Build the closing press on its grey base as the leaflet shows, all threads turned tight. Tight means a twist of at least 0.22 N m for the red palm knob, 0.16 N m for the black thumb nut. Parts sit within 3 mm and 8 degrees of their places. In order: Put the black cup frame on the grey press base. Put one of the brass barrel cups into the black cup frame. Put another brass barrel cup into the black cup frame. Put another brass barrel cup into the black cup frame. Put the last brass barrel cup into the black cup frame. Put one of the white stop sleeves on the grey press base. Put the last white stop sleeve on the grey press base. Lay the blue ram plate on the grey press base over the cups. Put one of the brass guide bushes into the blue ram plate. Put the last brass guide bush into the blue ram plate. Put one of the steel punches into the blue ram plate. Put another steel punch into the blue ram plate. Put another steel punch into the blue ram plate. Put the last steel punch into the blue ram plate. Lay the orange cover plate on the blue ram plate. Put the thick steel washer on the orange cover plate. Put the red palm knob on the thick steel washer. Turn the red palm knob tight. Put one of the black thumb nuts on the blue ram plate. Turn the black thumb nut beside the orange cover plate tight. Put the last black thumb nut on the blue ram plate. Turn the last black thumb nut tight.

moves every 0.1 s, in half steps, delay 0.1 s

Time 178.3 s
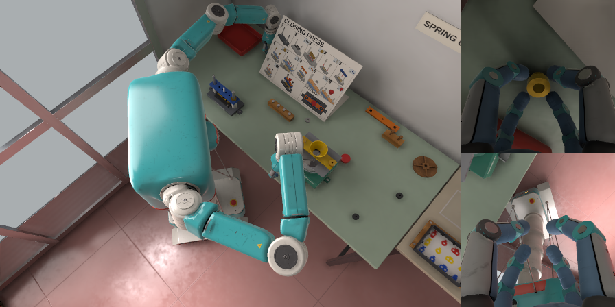C567 R530745339500600500418500443030t500479623i521500623m500522623r479500623e526705269 L536811534504600496570494428030t500521623i521500624m500478623r478500623e471734507

Lt500495500i494500500m500505500r506500500
Lt500495500i494500500m500506500r506500500
Lt500499500i498500500m500506500r501500500
Lt500497498i494500497m500505497r506500497
Lt500493496i488500494m500510494r511500494
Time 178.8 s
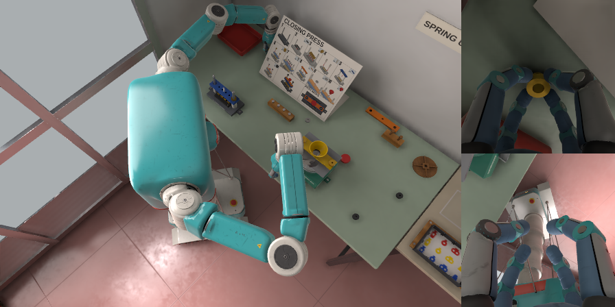C567 R530745339500600500418500443030t500479623i521500623m500522623r479500623e526705269 L536811534504600496570494428022t500518624i517500625m500483624r482500624e471734507

Lt500492496i488500494r512500494
L498492500
L498482500m500509496
L500466500
L500450500
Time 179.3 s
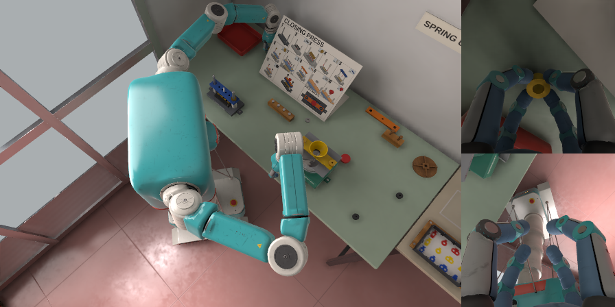C567 R530745339500600500418500443030t500479623i521500623m500522623r479500623e526705269 L535809534504600496570494428020t500517623i516500624m500483623r483500623e471733508

L498452500
L498474500
hold
hold
L498496498
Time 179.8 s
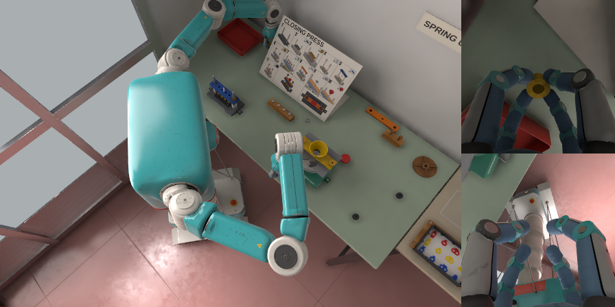C567 R530745339500600500418500443030t500479623i521500623m500522623r479500623e526705269 L536802534504600496570494428020t500517623i516500624m500483623r483500623e469729509

hold
hold
L468466506e470464517
L443432512e438438529
L452404509e440438526
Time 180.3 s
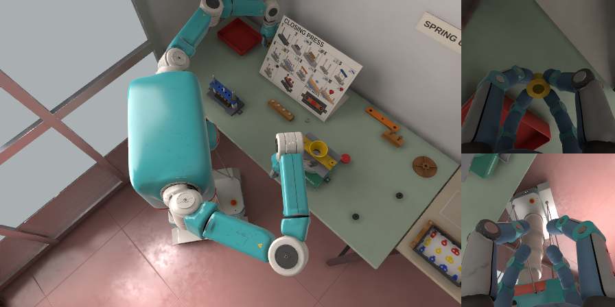C567 R531745339500600500418500443030t500479623i521500623m500522623r479500623e526705269 L532797535504600496570495428020t500517623i516500624m500483623r483500623e466726511

L477396502500502502500
L496388499500504502500
L500388500
L498386500502502500500
L498390498502504500500
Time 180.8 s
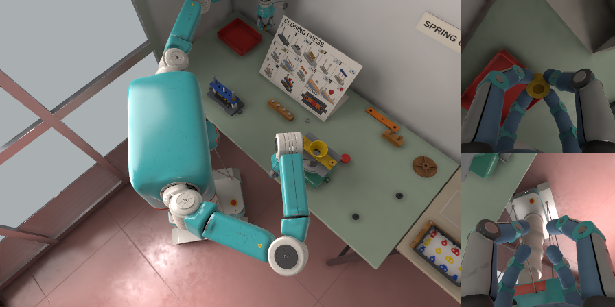C567 R530745339500600500418500443030t500479623i521500623m500522623r479500623e526705269 L527769535503600496568495427020t500517623i516500624m500483623r483500623e457712514

L501404482
L501422462500502502500
L500448433502504502500
L502470411
L503484397500502500500i489501494r510501495
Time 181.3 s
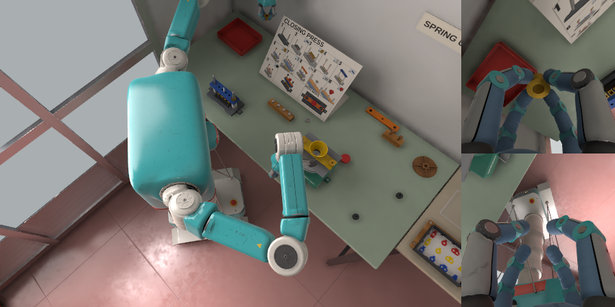C567 R530745339500600500418500443030t500479623i521500623m500522623r479500623e526705269 L527750525502600498566497425020t500517623i516500624m500483623r483500623e456704513

L504486391500502500500
L502488389500504500500i489501495r510501496
L502490389500504502500i489501495r511501496
L502488391i489501495r511501496e524490490
L504488389500502500500i489501495m500508497r511501495
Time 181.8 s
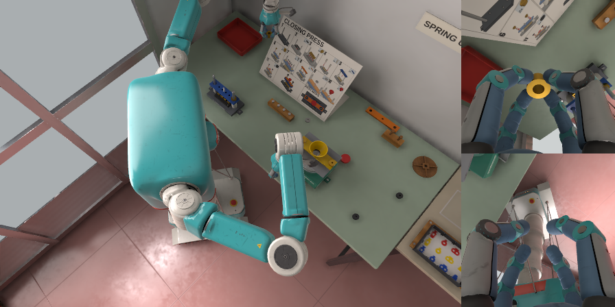C567 R530745339500600500418500443030t500479623i521500623m500522623r479500623e526705269 L529747495501600498564498423020t500517623i516500623m500483623r483500623e457703512

L504488389500504500500i489501495r511501495
L504488391i489501495r511501495
L504488391500504500500i489501495m500509496r511501495
L502488391i489501495r511501495
L502488391500502502500i489501495r511501495
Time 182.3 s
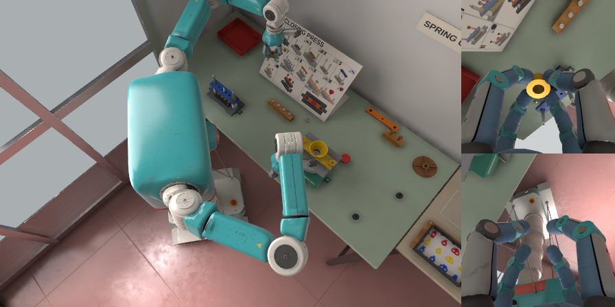C567 R530745339500600500418500443030t500479623i521500623m500522623r479500623e526705269 L530744466501600499561498421020t500517623i516500623m500483623r483500623e468701507

L502488391500504502500i489501495r511502495e565490457
L504488391i489502495r511502495
L504488391500502500500i489502495r511502495
L502488391500504500500i489502495r511502495
L502488391i489502495r511502494
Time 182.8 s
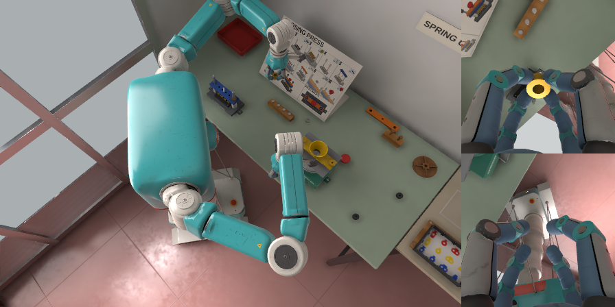C567 R530745339500600500418500443030t500479623i521500623m500522623r479500623e526705269 L531742436500600500559500420020t500517623i516500623m500483623r483500623e486699495

L504488391500502500500i489502495r511502494
L503488397500502500500i489502495r511502495
L500492435500502500500i489502495r511502495
Li489502495r511502495
Li489502495r511502495
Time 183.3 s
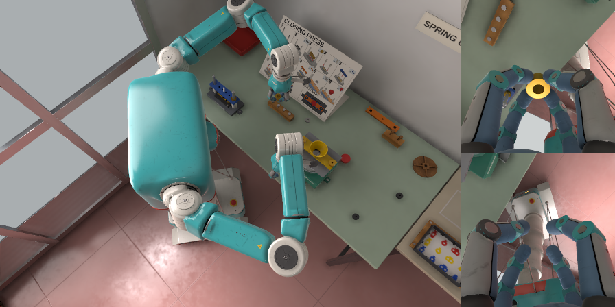C567 R530745339500600500418500443030t500479623i521500623m500522623r479500623e526705269 L532740413500600500557500418020t500517623i516500623m500483623r483500623e500697477

Li489502495r511502495
Li489502495r511502495
Li489502495r511502495
Li489502495r511502495 B500500502
Li489502495r511502495 B500500508
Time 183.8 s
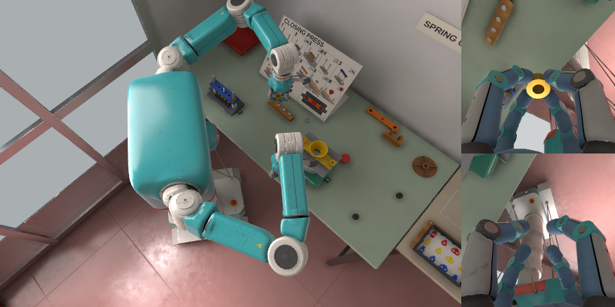C567 R530745339500600500418500443030t500479623i521500623m500522623r479500623e526705269 L532740413500600500557500418020t500517623i516500623m500483623r483500623e500697477

Li489502495r511502495 B501500519
Li489502495r511502495 B501500531
Li489502495r511502495 B501501539
Li489502495r511502495 B501503546
R500498500 Li489502495r511502495 B502504554
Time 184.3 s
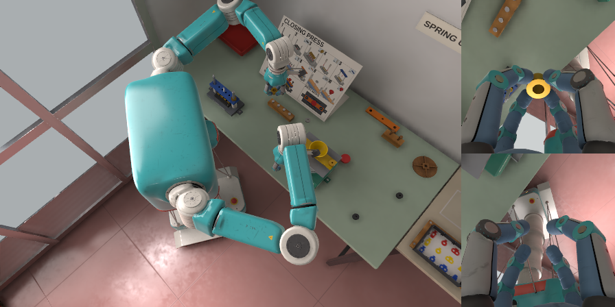C567 R533745347500600500423500436030t500479623i521500623m500522623r479500623e534705275 L528740421500600500565500424020t500517623i516500623m500483623r483500623e492697481

R501498502 Li489502495r511502495 B503506561
L499498502i489502495r511502495 B503508566
L499498502i489502495r511502495 B502510567
Li489502495r511502495 B502513569
Li489502495r511502495 B502515571
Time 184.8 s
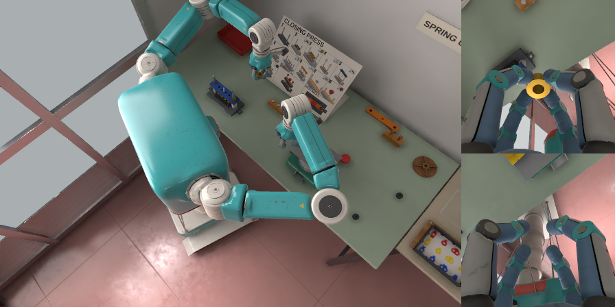C567 R538745371500600500442500419030t500479623i521500623m500522623r479500623e556705300 L514740441500600500582500443020t500517623i516500623m500483623r483500623e466697490

Li489502495r511502495 B501518572
R499498502 Li489502495r511502495 B500521570
L498496499i489502495r511502495 B500524569
Li489502495r511502495 B500527566
Li490502495r511502495 B500530562
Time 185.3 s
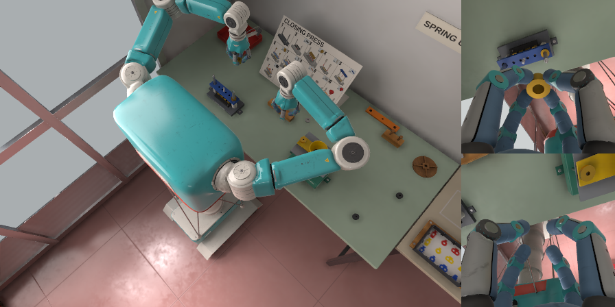C567 R537745401500600500469500405030t500479623i521500623m500522623r479500623e575705338 L493740460500600500595500470020t500517623i516500623m500483623r483500623e432697492

Li490502495r511502495 B500533557
Li490502495r511502495 B500536552
Lt500493497i489502495r511502495 B501538549
Li489502495r511502495 B502540549
Li489502495r511502495 B503542543
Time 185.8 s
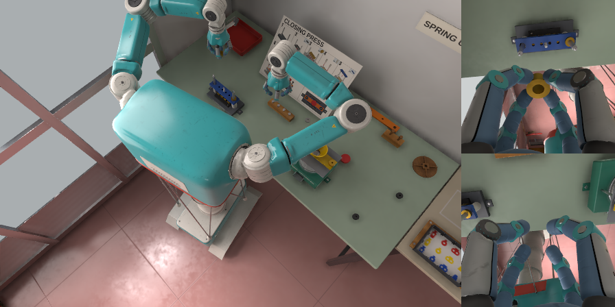C567 R530745420500600500490500400030t500479623i521500623m500522623r479500623e581705368 L475740469500600500600500491020t500517623i516500623m500483623r483500623e407697486

Li490502496r511502495 B505543535
Li490502496r511502495 B506544528
R498498501 Li489502495r511502495 B506546506
R503498497 Li489502495r511502495
L503494492i489502495r511502495
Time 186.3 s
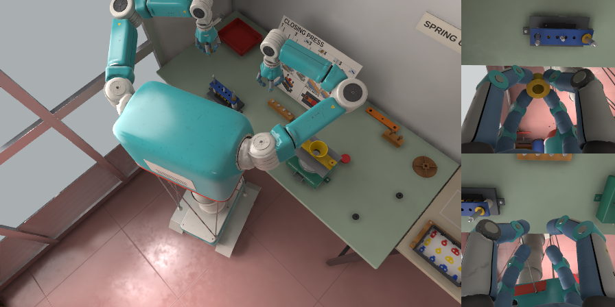C567 R526745429500600500500500400030t500479623i521500623m500522623r479500623e581705386 L466740473500600500600500501020t500517623i516500623m500483623r483500623e394697481

Li489502495r511502495
Li489502495r511502495
Li489502495r511502495
Li489502495r511502495
Li489502495r511502495
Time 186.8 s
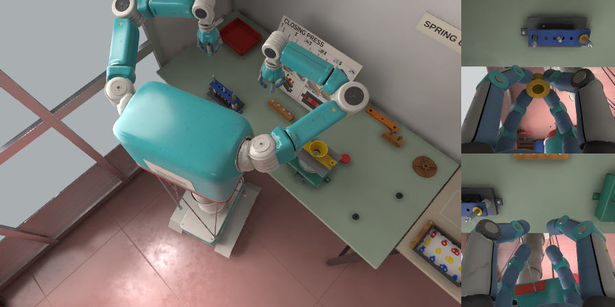C567 R526745428500600500499500400030t500479623i521500623m500522623r479500623e582705383 L467740472500600500600500500020t500517623i516500623m500483623r483500623e396697482

Li489502495r511502495
Li489502495r511502495
Li489502495r511502495
L497508499i489502495r511502495 B500500500
L493542499501500497500i489502495r511502495
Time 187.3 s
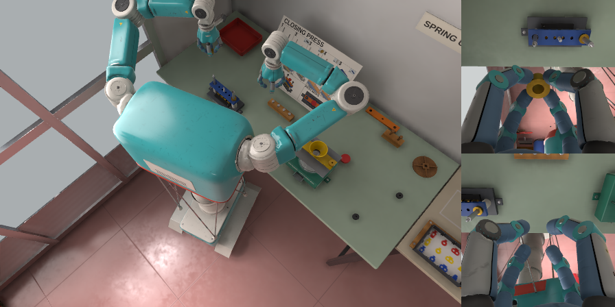C567 R526745428500600500499500400030t500479623i521500623m500522623r479500623e582705384 L467740472500600500600500500020t500517623i516500623m500483623r483500623e396697482

L487574499501502493500i489502495r511502495
R505498496500502500500 L494590501503504492500i489502495r511502495
R507500495 L498588505502504495500i489502495r511502495
R499496494 L495578498502502495500i489502495r511502495
R495494498 L490570498i489502495r511502495
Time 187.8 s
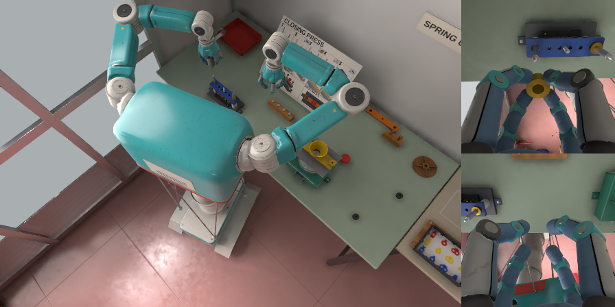C567 R527745427500600500499500400030t500479623i521500623m500522623r479500623e582705382 L466761473505600501600495498020t500517623i516500623m500483623r483500623e392708484

R497498503 L494560501i489502495r511502495
R499500503 L500546500i489502495r511502495
R498498501500498500500 L499524498500498500500i489502495r511502495
Li489502495r511502495
Li489502495r511502495
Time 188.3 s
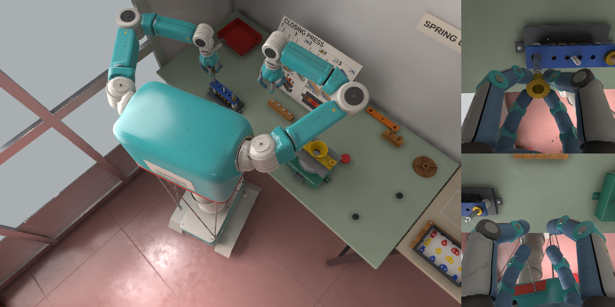C567 R526745428500600500499500400030t500479623i521500623m500522623r479500623e582705383 L465774473506600502600494499020t500516623i516500623m500483623r483500623e391716485

Li489502495r511502495
L500498500i489502495r511502495
L499502498i489502495r511502495
L499506498i489502495r511502495
L499508498498500501500i489502495r511502495
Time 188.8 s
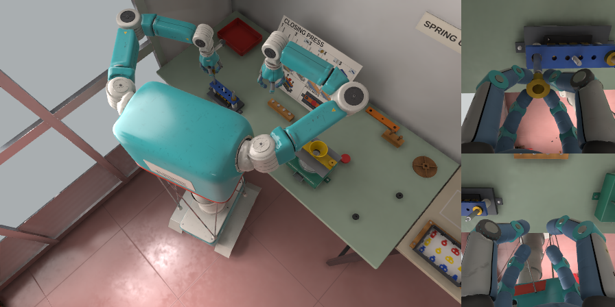C567 R526745428500600500499500400030t500479623i521500623m500522623r479500623e582705383 L465775473506600502600494499020t500516623i516500623m500483623r483500623e391716485

L499508498i489502495r511502495
L499508498i489502495r511502495
L499514498i489502495r511502495
L499534498i489502495r511502495
L499550498i489502495r511502495
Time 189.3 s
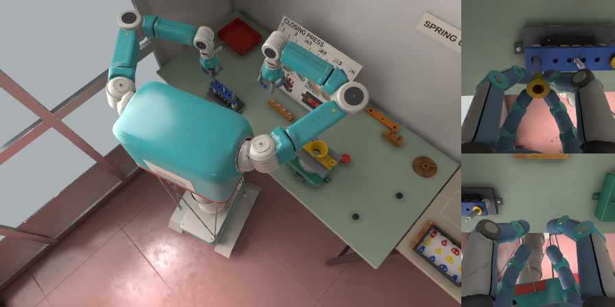C567 R526745428500600500499500400030t500479623i521500623m500522623r479500623e582705383 L465779473505600501600495499020t500517623i516500623m500483623r483500623e391718485

L499556498i489502495r511502495
L499550498500500500500i489502495r511502495
L499534498i489502495r511502495
L499518498t500495498i493501497m500506498r507501497
Lt500499499i498500499m500501499r502500499
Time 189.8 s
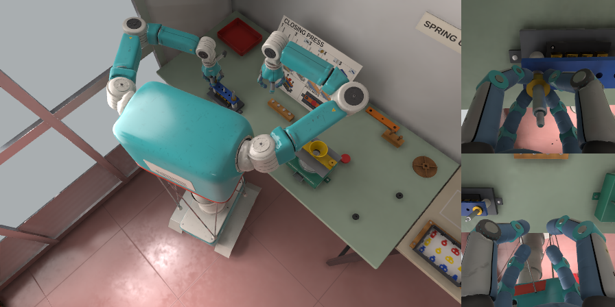C567 R526745428500600500499500400030t500479623i521500623m500522623r479500623e582705383 L465791473505600501600495499020t500517623i516500623m500483623r483500623e392726485

Lt500501500i501500500m500499500r499500500
Lt500502500i502500500m500498500r498500500
Lt500503500i503500500m500497500r497500500
Lt500503500m500497500
Lt500502500i503500500r498500500
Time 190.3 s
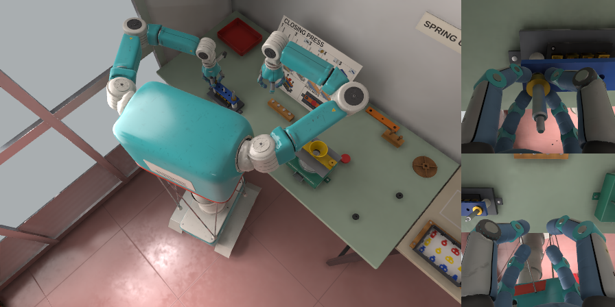C567 R526745428500600500499500400030t500479623i521500623m500522623r479500623e582705383 L465792473505600501600495499026t500520623i519500624m500480623r480500623e392726485

hold
Lr499500500
Lt500501500
hold
hold
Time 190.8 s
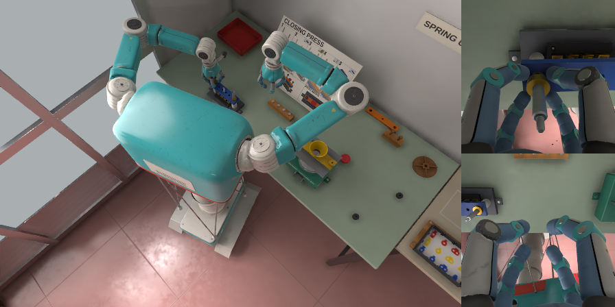C567 R526745428500600500499500400030t500479623i521500623m500522623r479500623e582705383 L465792473505600501600495499029t500521623i522500624m500478623r479500623e392726485

hold
L499496498t500496500i495500500m500505500r505500500
Lt500495500i494500500
Lt500495500i494500500m500506500r506500500
Lt500495500i494500500m500506500r506500500
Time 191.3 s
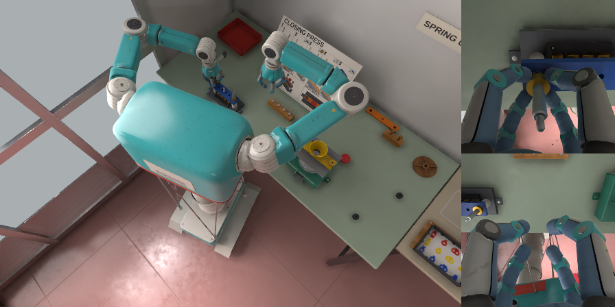C567 R526745428500600500499500400030t500479623i521500623m500522623r479500623e582705383 L465792473505600501600495499023t500518623i518500624m500482624r482500624e392726485

Lt500498499i495500498m500504498r504500498
Lt500496498i491500496m500508496r508500496
Lt500496497
L499494498i492500496
L499490498500502500500m500506497
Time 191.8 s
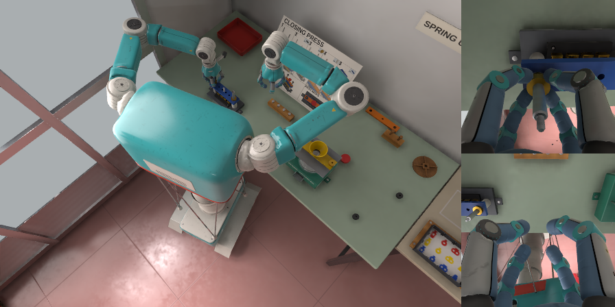C567 R526745428500600500499500400030t500479623i521500623m500522623r479500623e582705383 L465792473505600501600495499021t500517623i517500624m500483623r483500624e392726485

L500490500500514500500
L500494500500528500500
L499498498500534500500
L499498498500536500500
L499496498500536500500e504492500
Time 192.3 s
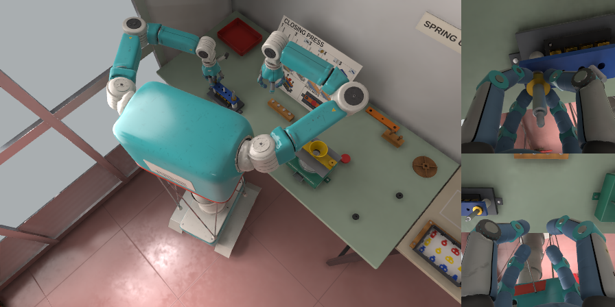C567 R526745428500600500499500400030t500479623i521500623m500522623r479500623e582705383 L465791473505600499598495479021t500517623i517500624m500483623r483500623e392726485

L499496498500534500500
L499498498500534500500
L499498498500536500500
L499496498500536500500
L499496498500534500500
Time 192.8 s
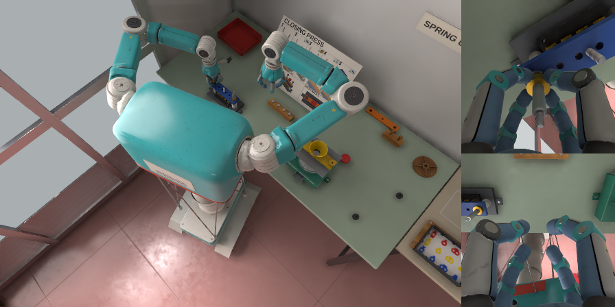C567 R526745428500600500499500400030t500479623i521500623m500522623r479500623e582705384 L465791473504600498585495448021t500517623i517500624m500483623r483500623e392724485

L499498498502534499500
L499498498502532499500
L499504498500520500500
L499510498t500497499i494500497m500505498r505500497
Lt500499499i498500499m500502499r502500499
